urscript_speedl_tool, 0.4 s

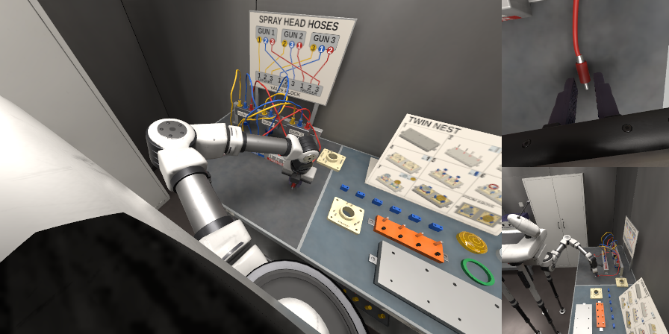R 181 559 412, 7 98 17, 89 1 -46, 22. Base. Camera 596, 0 75 67, 100 0 0

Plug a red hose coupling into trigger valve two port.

speedl(in_tool([-0.032, -0.160, -0.078, 0.02, -0.12, 0.59]), a=5)
rq_move(203)
set_base([0.000, 0.000, 0.000])
